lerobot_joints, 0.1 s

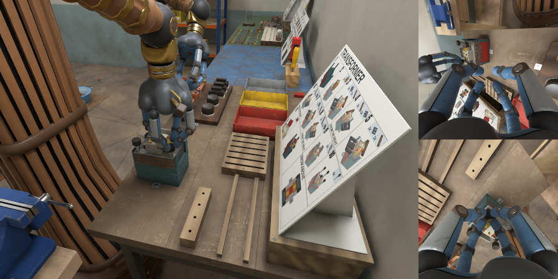R joints 35 97 -118 124 80 -63 -91, 515 -101 161, 0 0 -100, -100 0 0, 20, tips 0 -20 179, 20 0 179, 0 20 179, -20 0 179. L joints 89 71 -112 134 92 -54 -2, 442 173 205, 6 -70 -71, -75 44 -50, 35, tips 0 28 179, 27 0 179, 0 -28 179, -28 0 178. Torso joints 471. Base. Camera 788 -573 542, -27 77 -58, 95 32 0
{"right_j1.pos": 34.9, "right_j2.pos": 97.5, "right_j3.pos": -117.5, "right_j4.pos": 123.9, "right_j5.pos": 80.2, "right_j6.pos": -63.2, "right_j7.pos": -90.6, "right_grip.pos": 10, "right_thumb_x.pos": 0.0, "right_thumb_y.pos": -19.8, "right_thumb_z.pos": 178.6, "right_index_x.pos": 19.8, "right_index_y.pos": 0.2, "right_index_z.pos": 178.9, "right_middle_x.pos": 0.0, "right_middle_y.pos": 19.5, "right_middle_z.pos": 179.3, "right_ring_x.pos": -19.6, "right_ring_y.pos": -0.1, "right_ring_z.pos": 179.2, "left_j1.pos": 89.1, "left_j2.pos": 71.1, "left_j3.pos": -112.1, "left_j4.pos": 134.2, "left_j5.pos": 92.2, "left_j6.pos": -53.7, "left_j7.pos": -1.9, "left_grip.pos": 18, "left_thumb_x.pos": 0.0, "left_thumb_y.pos": 27.5, "left_thumb_z.pos": 178.7, "left_index_x.pos": 26.9, "left_index_y.pos": -0.2, "left_index_z.pos": 178.5, "left_middle_x.pos": -0.1, "left_middle_y.pos": -27.6, "left_middle_z.pos": 178.6, "left_ring_x.pos": -27.6, "left_ring_y.pos": 0.1, "left_ring_z.pos": 178.4, "t1.pos": 471.3, "forward.pos": 0.0, "left.pos": 0.0, "turn_left.pos": 0.0}

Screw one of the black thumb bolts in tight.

{"right_j1.pos": 34.5, "right_j2.pos": 97.5, "right_j3.pos": -118.5, "right_j4.pos": 123.7, "right_j5.pos": 79.9, "right_j6.pos": -62.3, "right_j7.pos": -97.4, "right_grip.pos": 6, "right_thumb_x.pos": 0.0, "right_thumb_y.pos": -15.8, "right_thumb_z.pos": 178.6, "right_index_x.pos": 16.1, "right_index_y.pos": 0.2, "right_index_z.pos": 178.5, "right_middle_x.pos": 0.0, "right_middle_y.pos": 15.9, "right_middle_z.pos": 178.8, "right_ring_x.pos": -15.9, "right_ring_y.pos": -0.1, "right_ring_z.pos": 178.7, "left_j1.pos": 89.1, "left_j2.pos": 71.1, "left_j3.pos": -112.2, "left_j4.pos": 134.1, "left_j5.pos": 92.2, "left_j6.pos": -53.7, "left_j7.pos": -1.9, "left_grip.pos": 18, "left_thumb_x.pos": 0.0, "left_thumb_y.pos": 27.3, "left_thumb_z.pos": 178.8, "left_index_x.pos": 27.7, "left_index_y.pos": 0.1, "left_index_z.pos": 178.8, "left_middle_x.pos": 0.2, "left_middle_y.pos": -27.6, "left_middle_z.pos": 178.6, "left_ring_x.pos": -27.3, "left_ring_y.pos": -0.1, "left_ring_z.pos": 178.7, "t1.pos": 471.7, "forward.pos": 0.1, "left.pos": 0.0, "turn_left.pos": 0.0}
